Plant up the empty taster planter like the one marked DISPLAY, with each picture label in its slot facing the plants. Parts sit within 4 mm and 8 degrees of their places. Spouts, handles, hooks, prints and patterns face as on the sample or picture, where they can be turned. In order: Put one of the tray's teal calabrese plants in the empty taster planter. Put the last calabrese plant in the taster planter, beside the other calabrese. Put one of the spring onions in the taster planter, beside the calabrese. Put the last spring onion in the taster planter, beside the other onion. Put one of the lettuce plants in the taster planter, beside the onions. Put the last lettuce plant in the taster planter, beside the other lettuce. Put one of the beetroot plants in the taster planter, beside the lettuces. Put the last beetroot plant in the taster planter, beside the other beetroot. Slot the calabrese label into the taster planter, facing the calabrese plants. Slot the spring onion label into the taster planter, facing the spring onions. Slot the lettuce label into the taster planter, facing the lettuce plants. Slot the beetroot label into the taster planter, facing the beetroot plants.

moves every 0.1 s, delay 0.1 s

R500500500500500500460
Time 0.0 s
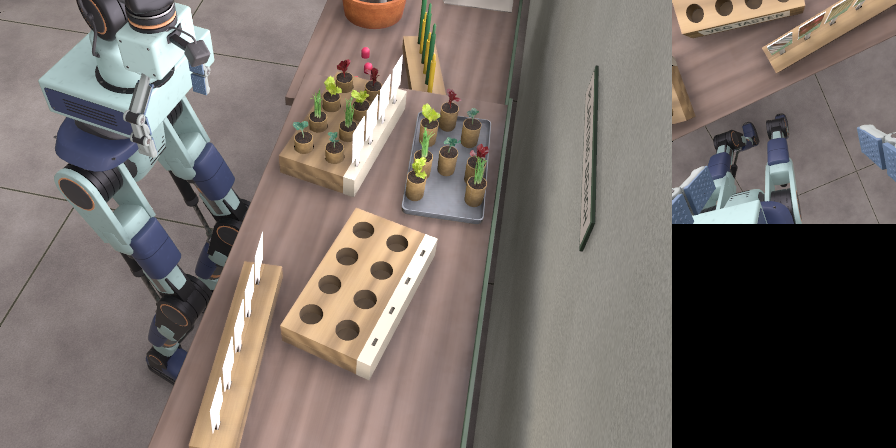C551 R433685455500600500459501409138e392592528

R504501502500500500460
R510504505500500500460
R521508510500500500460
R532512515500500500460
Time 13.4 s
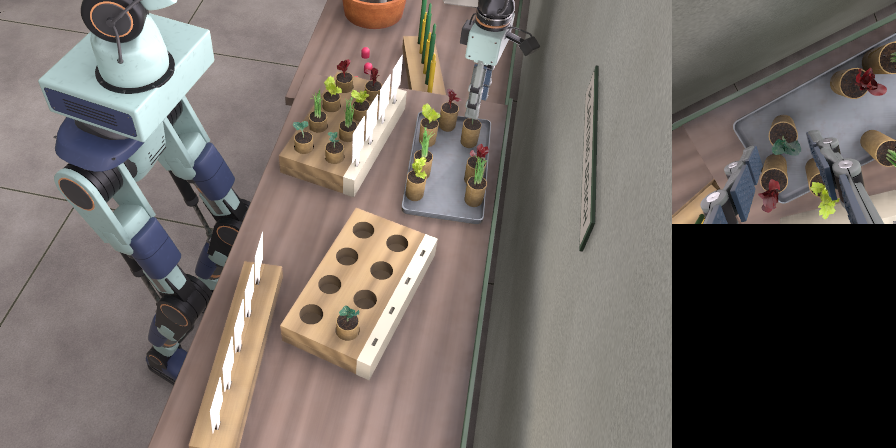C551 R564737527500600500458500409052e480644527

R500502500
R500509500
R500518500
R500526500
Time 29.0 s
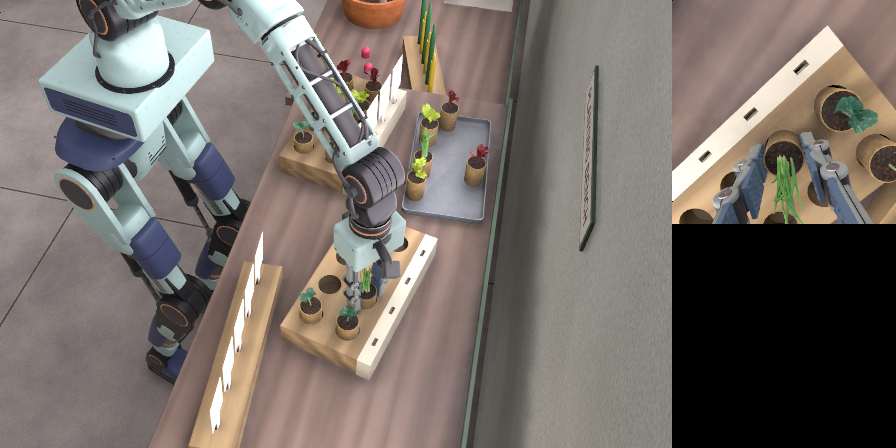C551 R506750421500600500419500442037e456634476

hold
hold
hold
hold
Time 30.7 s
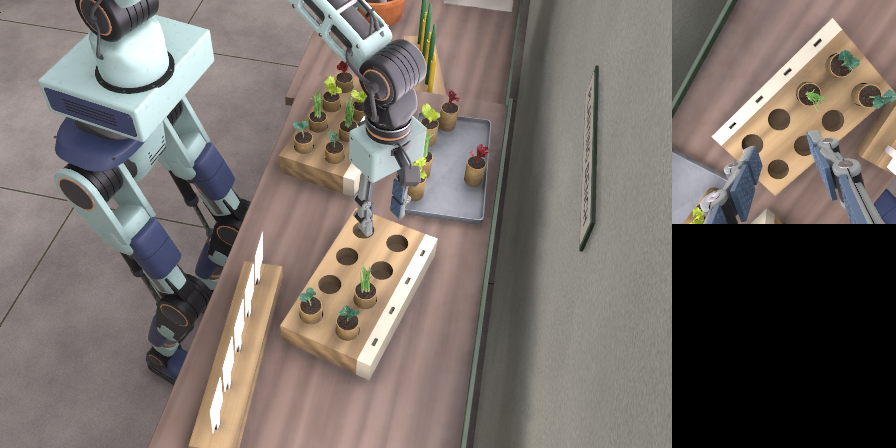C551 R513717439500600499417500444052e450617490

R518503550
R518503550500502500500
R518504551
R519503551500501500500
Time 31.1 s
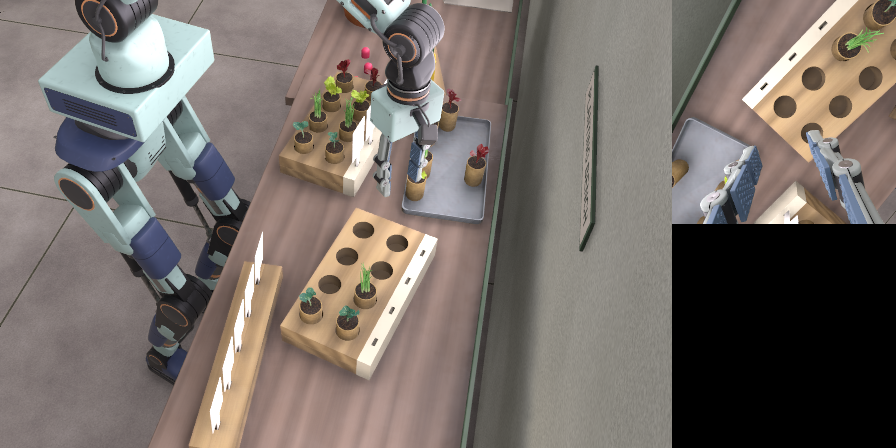C551 R521718460500600499416500446052e452614501

R518502550501502500500
R518503550501502500500
R518504550501502499500
R518504550
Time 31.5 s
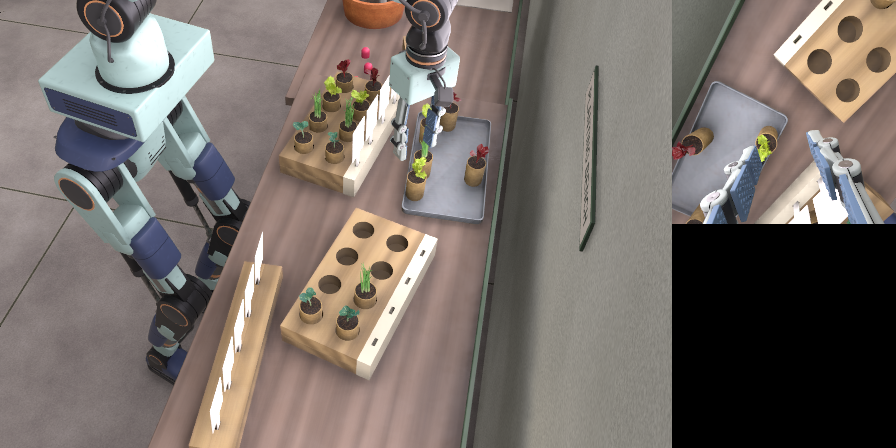C551 R530720485500600500414500449052e456614512

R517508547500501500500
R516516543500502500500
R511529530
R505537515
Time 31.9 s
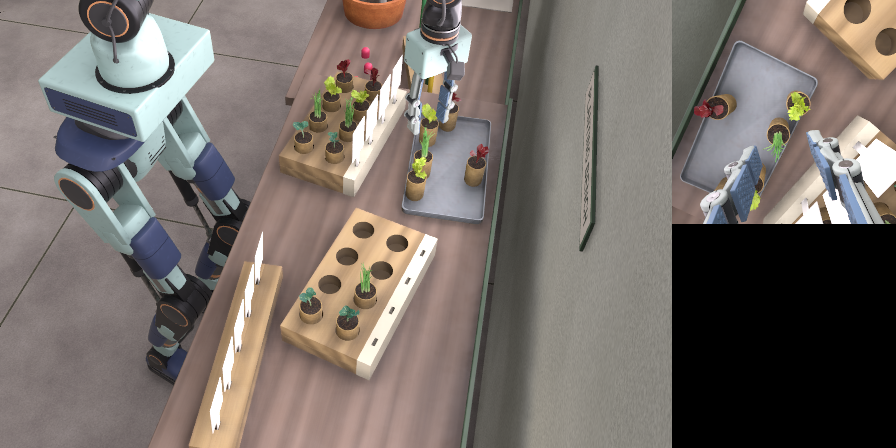C551 R537727502500600499413500451052e461617519

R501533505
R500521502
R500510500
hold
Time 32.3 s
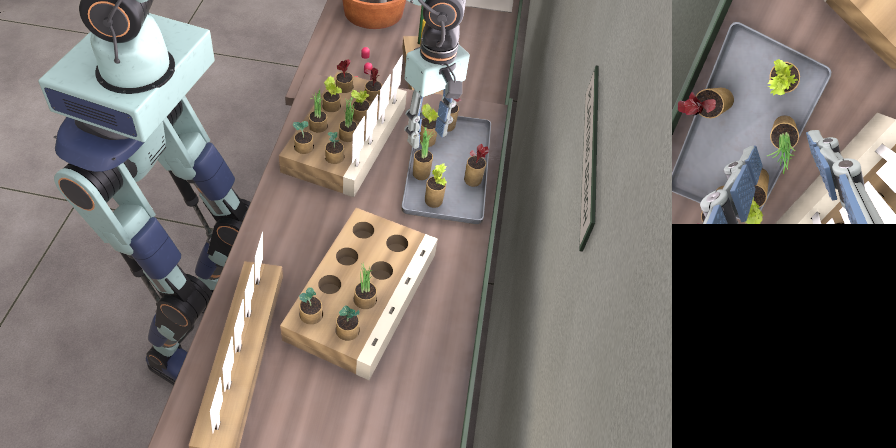C551 R537737504500600500413500451052e464621519

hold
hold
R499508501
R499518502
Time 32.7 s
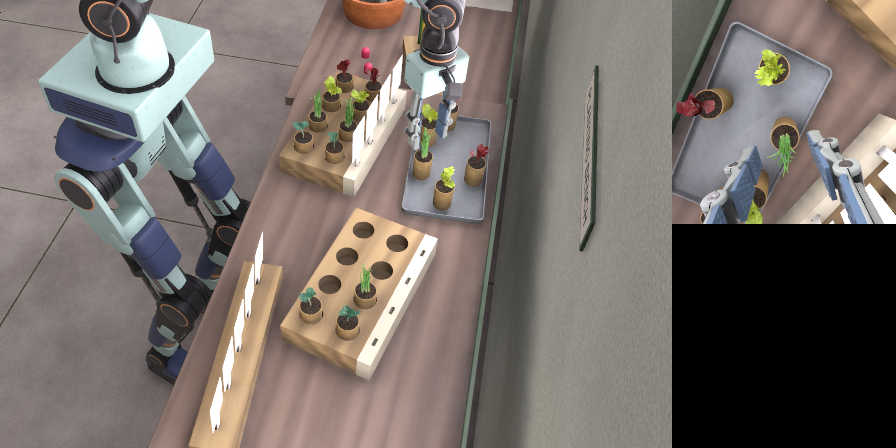C551 R537737504501600500413501451052e465621519

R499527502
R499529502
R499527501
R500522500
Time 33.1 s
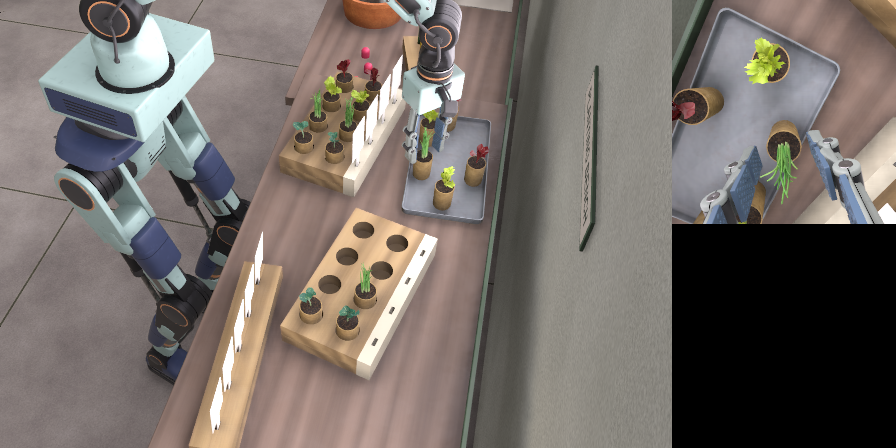C551 R537749505500600500413500451052e468626519

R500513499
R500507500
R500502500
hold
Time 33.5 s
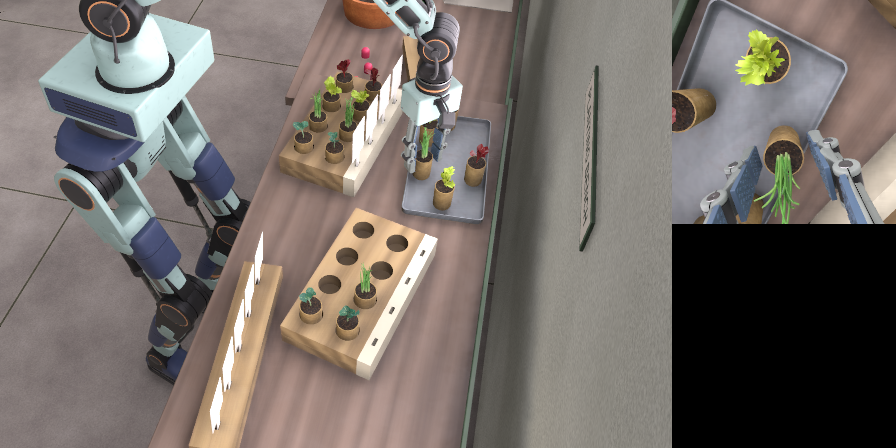C551 R537754505500600500413500451052e471629519

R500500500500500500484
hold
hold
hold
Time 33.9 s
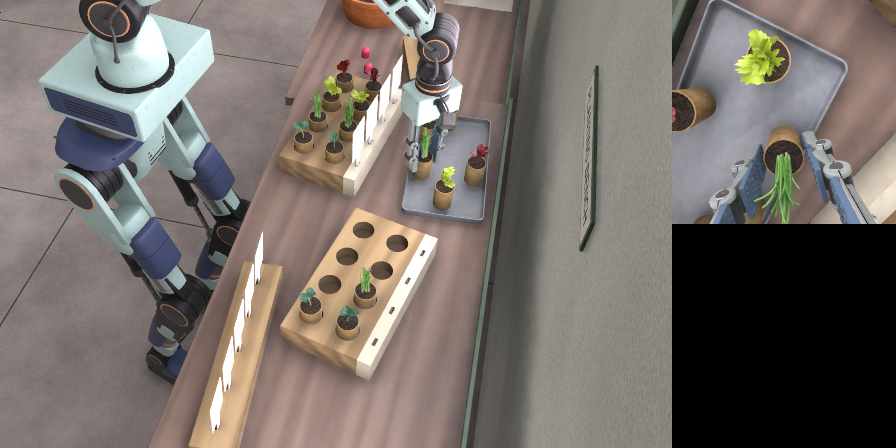C551 R537754505500600500413500451037e471629519

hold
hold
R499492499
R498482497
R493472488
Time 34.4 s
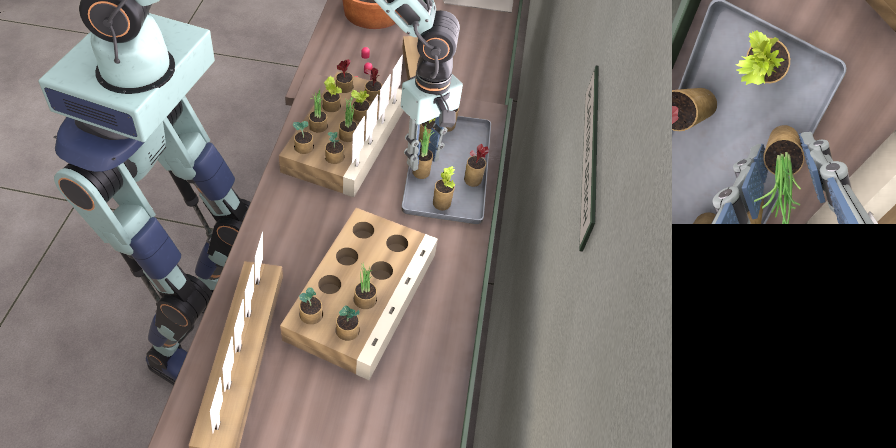C551 R537751504501600500413501451037e469627519

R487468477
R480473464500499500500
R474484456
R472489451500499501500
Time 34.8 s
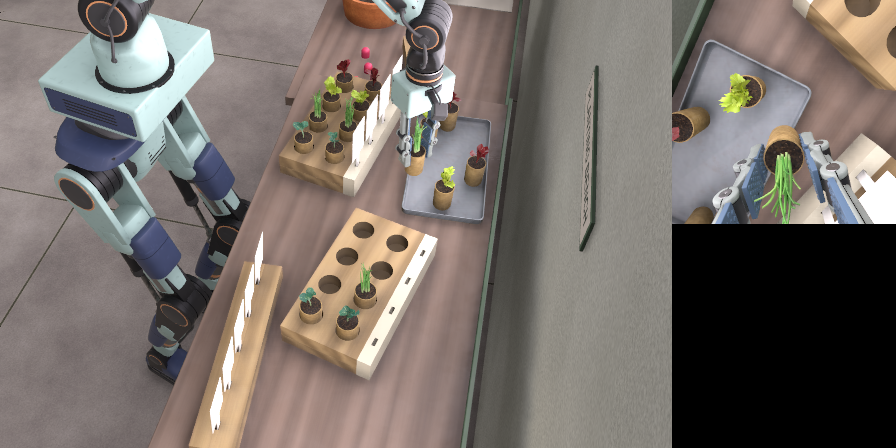C551 R530740493501600500414501450037e463620515

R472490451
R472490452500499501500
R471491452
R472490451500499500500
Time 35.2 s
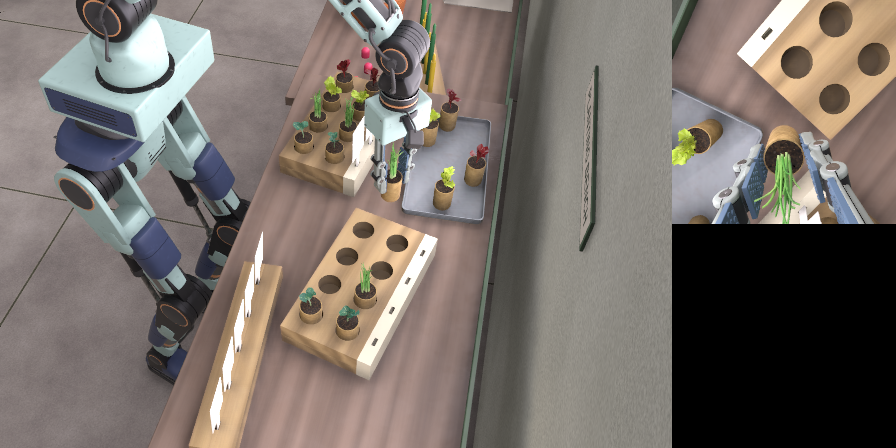C551 R517736472500600500414500449037e455615506

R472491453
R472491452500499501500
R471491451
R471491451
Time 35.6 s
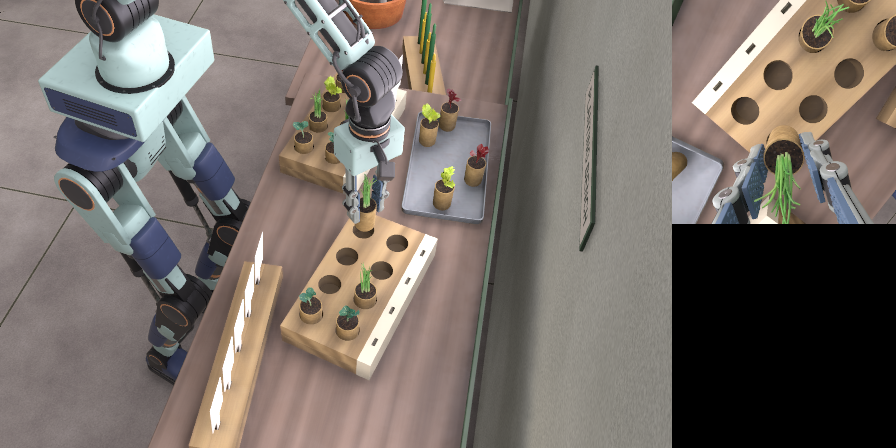C551 R504732451500600501415501447037e449613497

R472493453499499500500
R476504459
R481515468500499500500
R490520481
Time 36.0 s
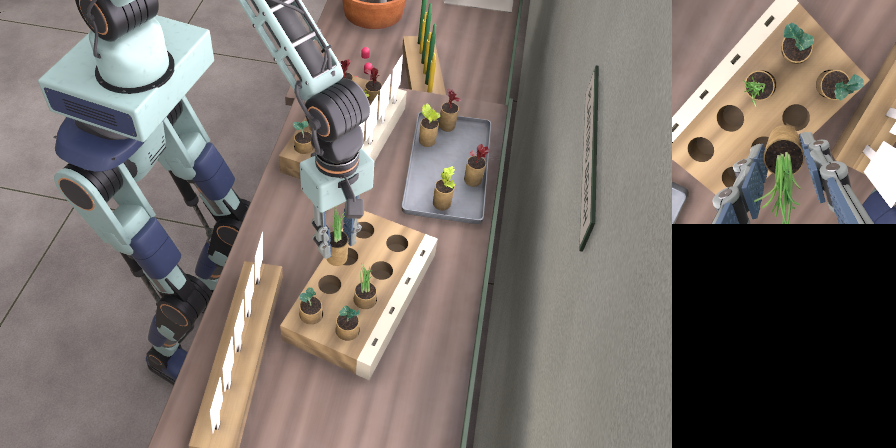C551 R493732432500600500415501447037e444614488

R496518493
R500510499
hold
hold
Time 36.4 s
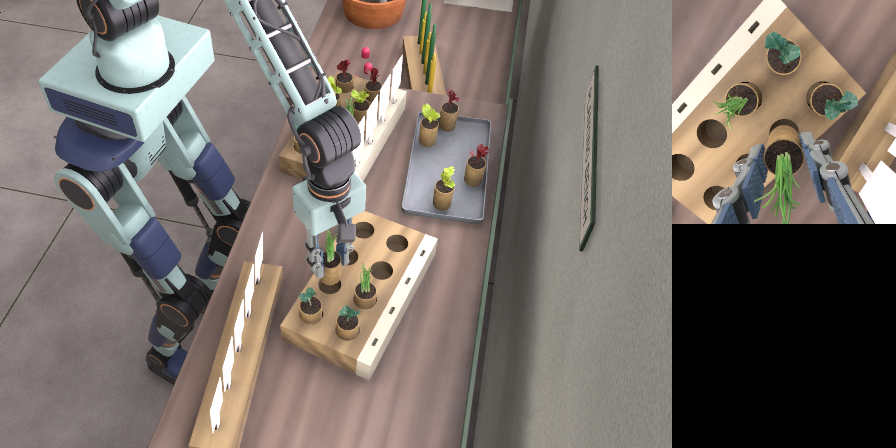C551 R491738429500600501416501446037e445618483

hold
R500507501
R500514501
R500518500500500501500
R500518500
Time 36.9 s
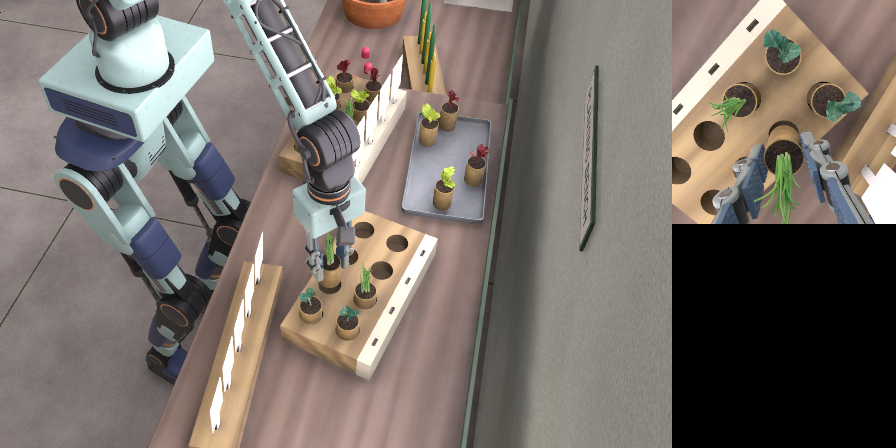C551 R491741429500600500416501446037e446619482

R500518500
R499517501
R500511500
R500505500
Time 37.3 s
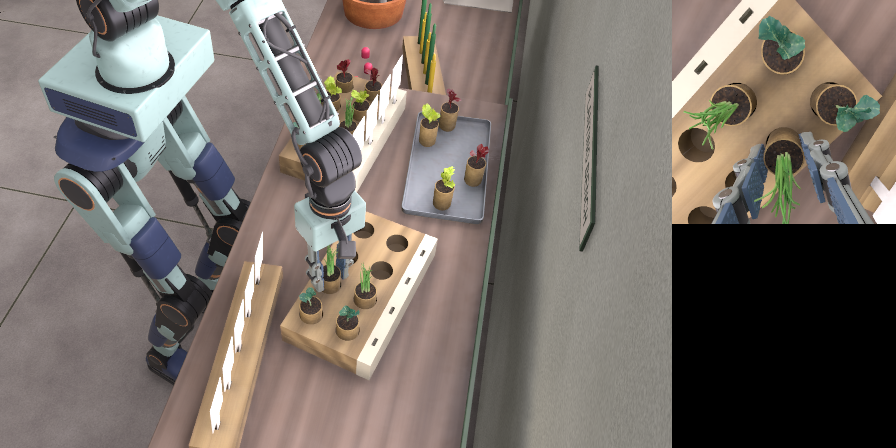C551 R491749429499600500416500446037e448623480

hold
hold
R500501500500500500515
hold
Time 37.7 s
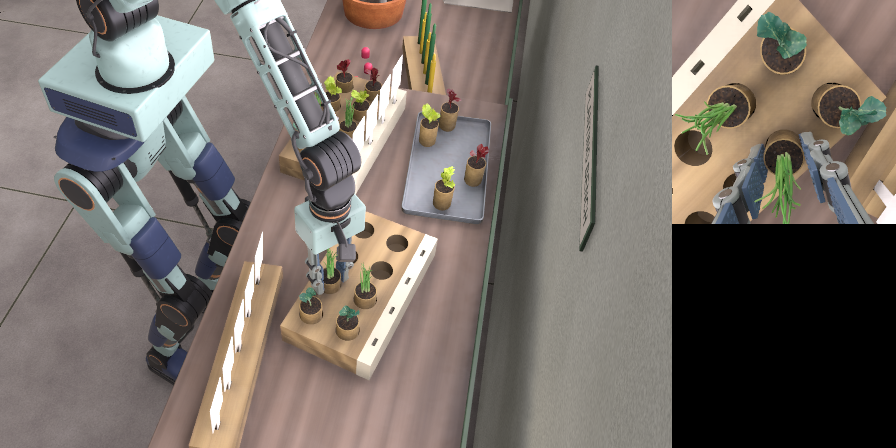C551 R491750429500600500416500446037e449623480

hold
hold
hold
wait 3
R500492500
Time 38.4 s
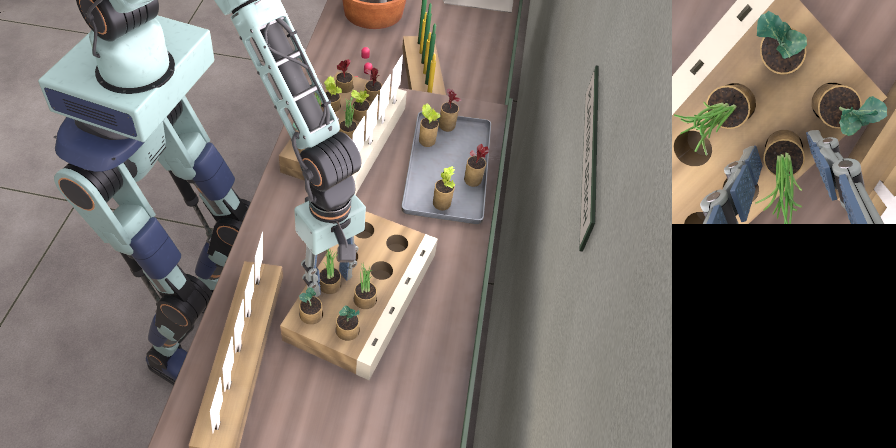C551 R491750429500600500416500446052e449624480

R500481500
R500466500
R500454500
R501446501
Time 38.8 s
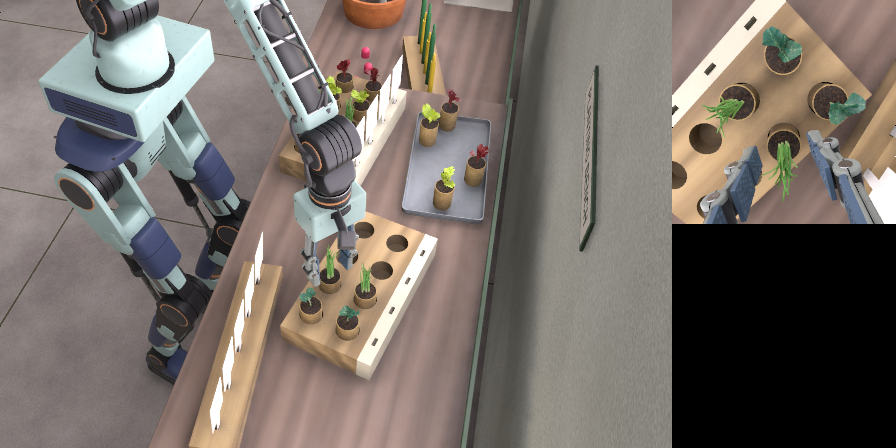C551 R491739429500600500416500446052e446620482

R503447503500500500500
R512458512
R521473522500499500500
R531491532
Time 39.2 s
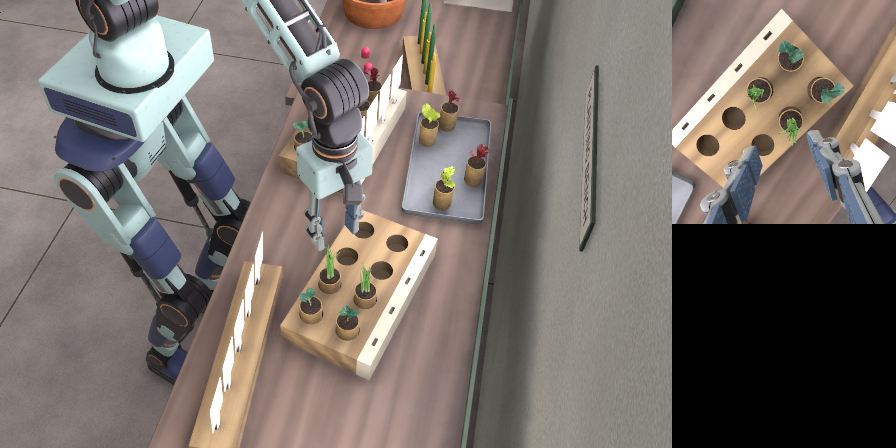C551 R494719433500600500416500446052e441611489

R537502538
R539508540500499500500
R539509540e517508510
R538509540500499500500
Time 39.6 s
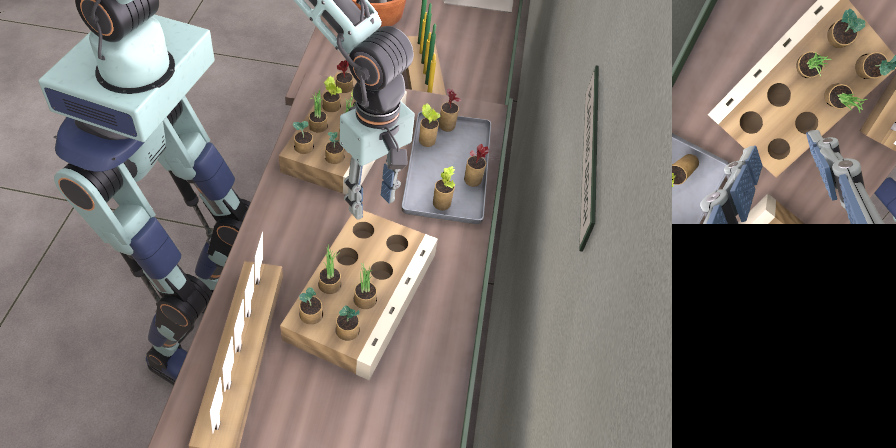C551 R510720449500600500417500445052e447612496

R538509541
R539508541500499499500
R538508540500498499500
R538509541
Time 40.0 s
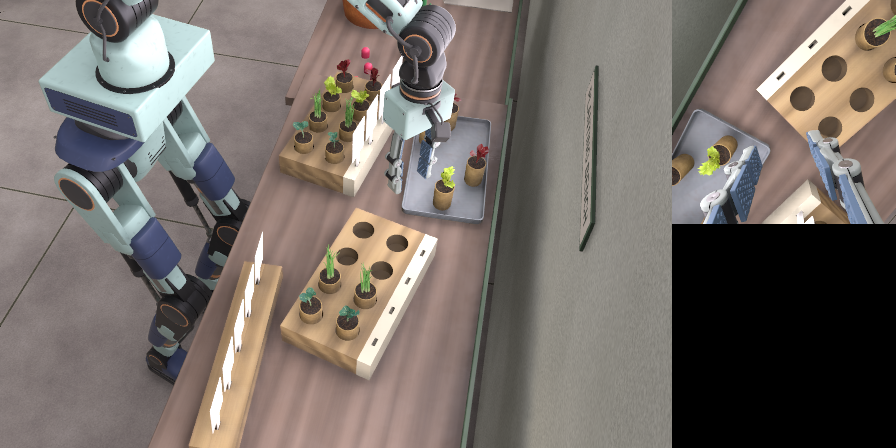C551 R529724468500600499418500443052e458618503

R537511539
R533518535501499499500
R526525528
R516526517
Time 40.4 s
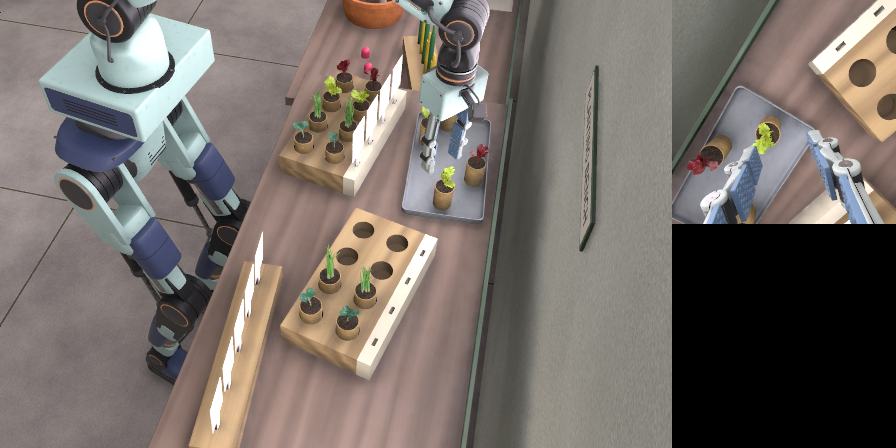C551 R542730482500600500418500442052e465625507

R506520506
R501510500
hold
R500500500
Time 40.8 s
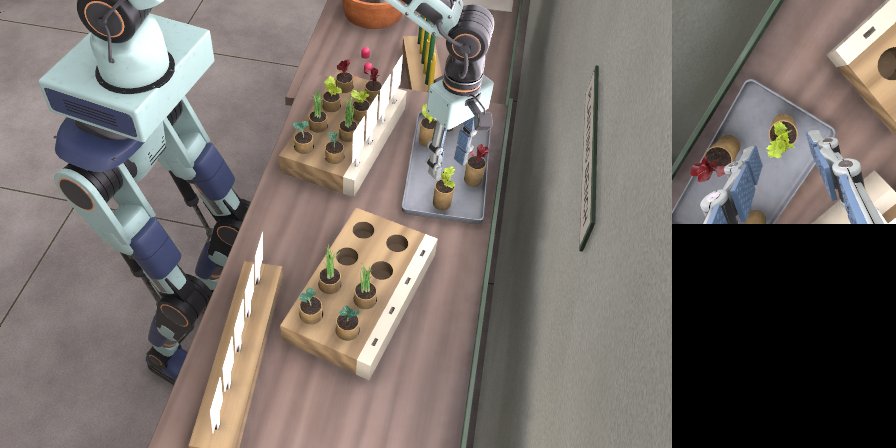C551 R545737484500600500418500442052e470630508

hold
R500502500
R500509500
R500518500
R501527500
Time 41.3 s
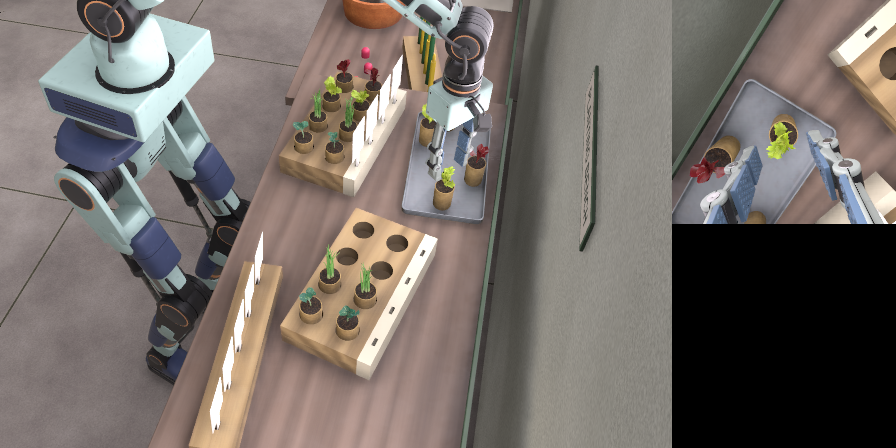C551 R545739484501600500418501442052e471632507

R501531500
R500528500
R500522500
R500513500
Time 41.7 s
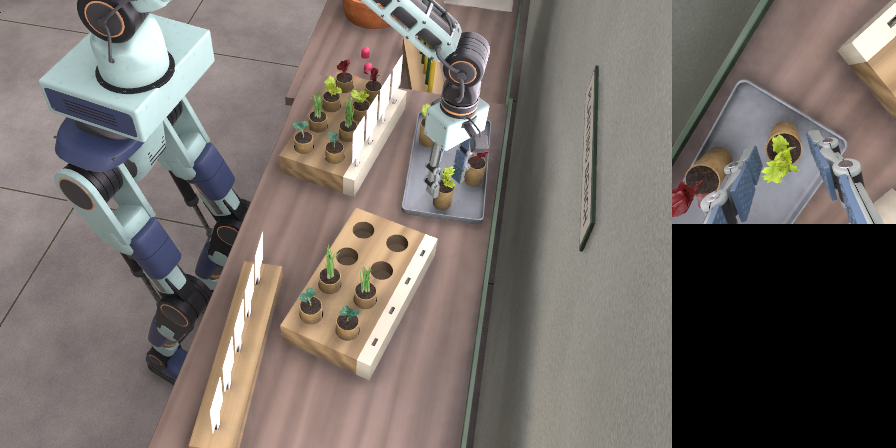C551 R546752484500600500418500442052e474638506

R500508500
hold
hold
R500499500500500500484
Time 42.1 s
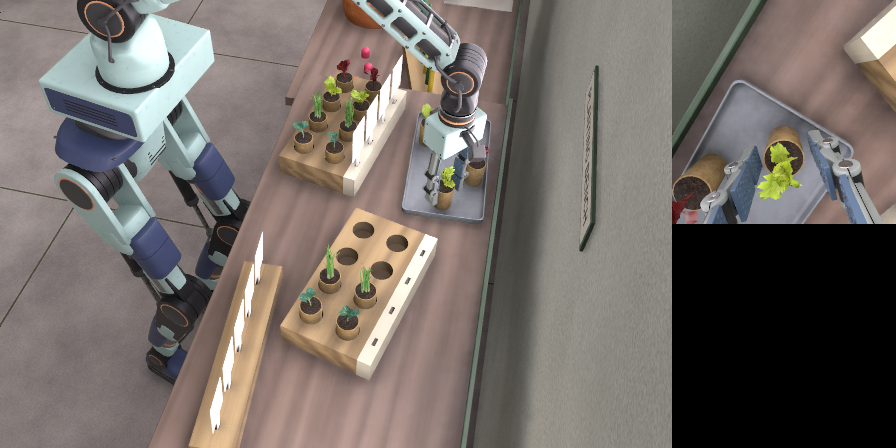C551 R546755484501600500418501442052e475639506

hold
R500500500
hold
hold
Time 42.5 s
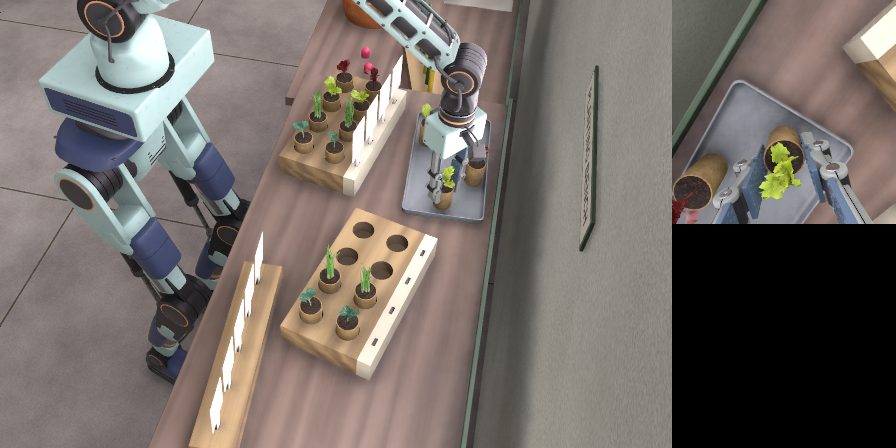C551 R546754484501600500418501442037e475639506

hold
R499493499
R498484497
R494473490
R488467482
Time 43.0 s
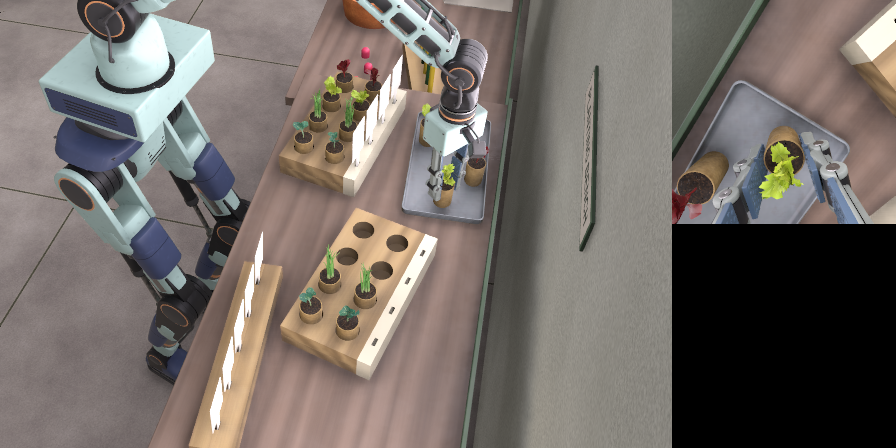C551 R545750484501600500418501442037e472635506

R481470470
R476479461
R473485456
R472486456
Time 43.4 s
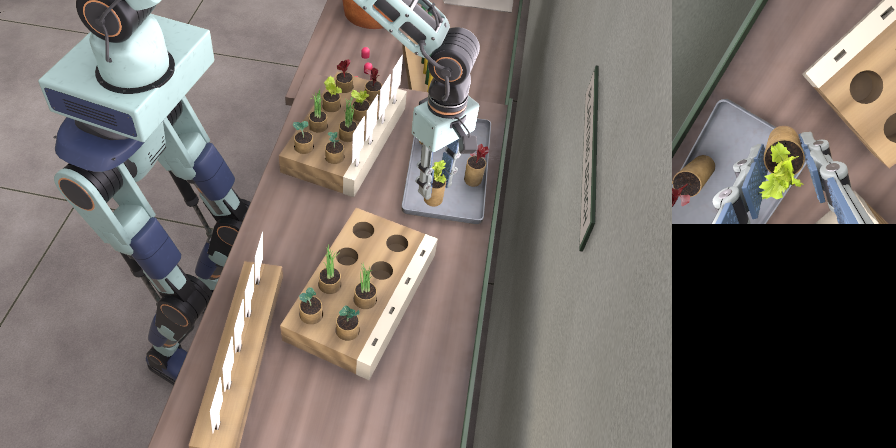C551 R537739472501600500418501442037e466628502

R472486456
R472487456
R472488455499499501500
R473491457
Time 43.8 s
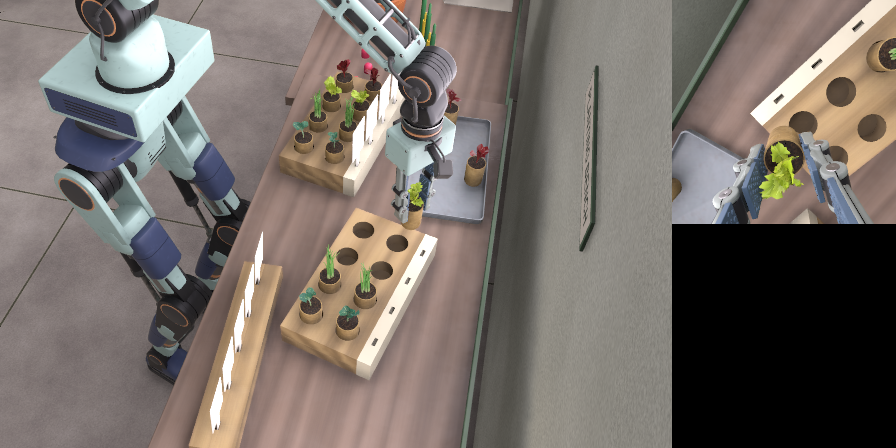C551 R525733453501600500419501442037e458623494

R477502464
R483513474
R491518486
R496517494
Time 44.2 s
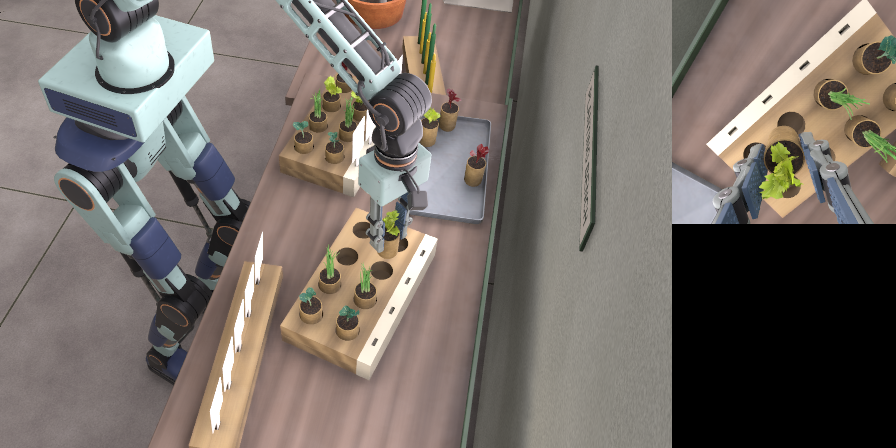C551 R515734438500600500419500441037e454624486

R499510499
hold
hold
hold
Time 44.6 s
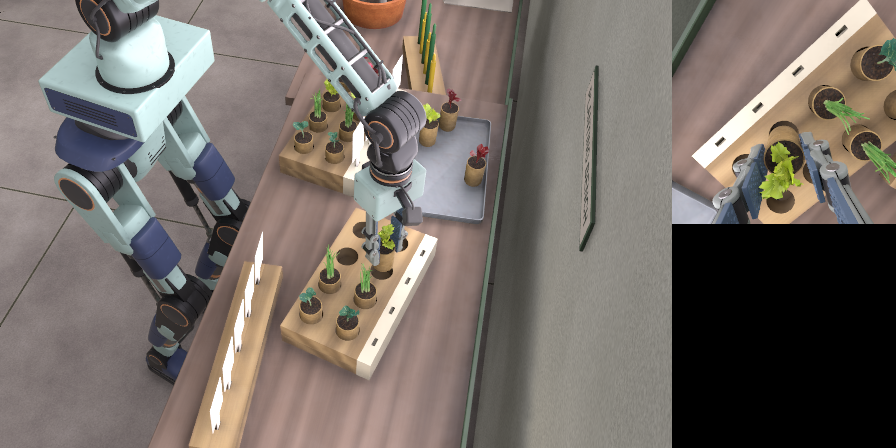C551 R514738436500600500419500441037e455626485

R500507500501500500500
R499513500
R499517500
R500517501
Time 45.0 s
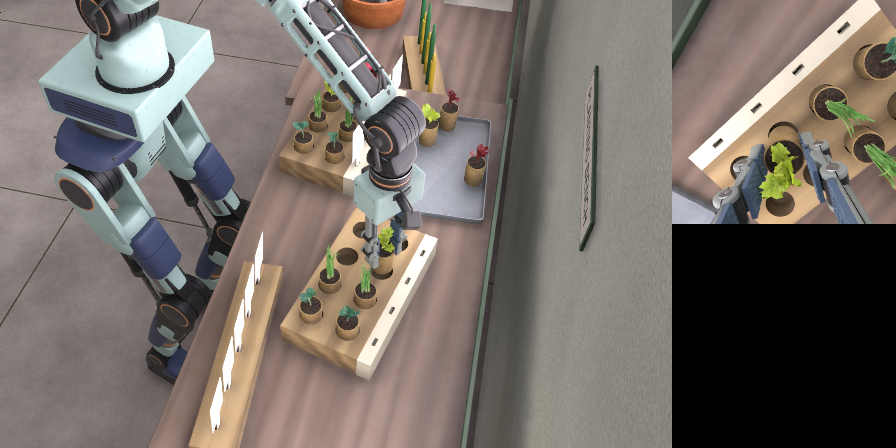C551 R514741436500600500419500441037e456627484

R500518500
R500517500
R500512500
R500505500
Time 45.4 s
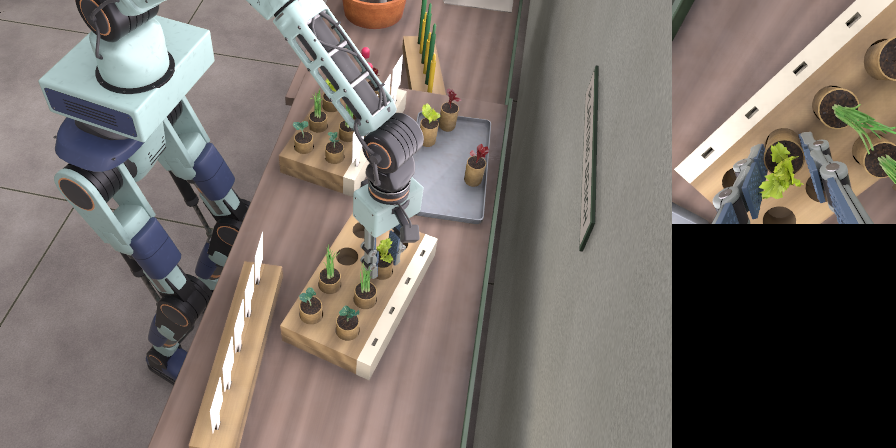C551 R513749436500600500419500441037e458631482

R500501500
hold
hold
R500501500500500500515
hold
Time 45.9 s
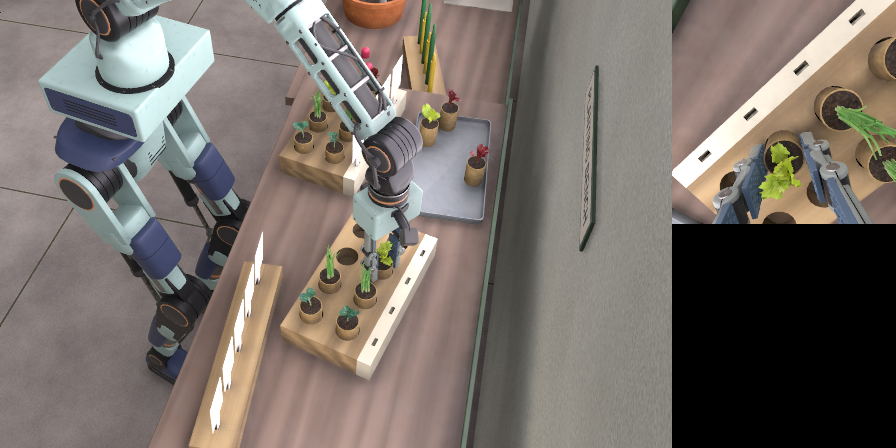C551 R514750436500600500419500441037e458631482

hold
hold
hold
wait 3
R500492500
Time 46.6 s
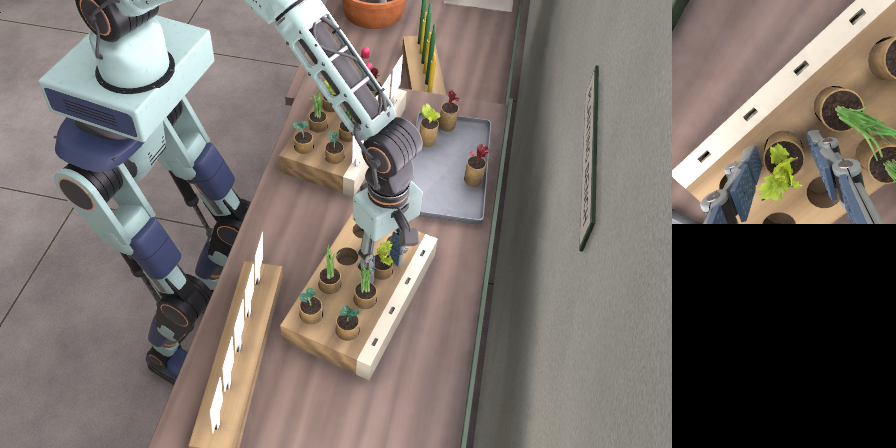C551 R514750436500600500419500441052e458631482

R500482500
R500467500
R501457501
R503452508500499500500
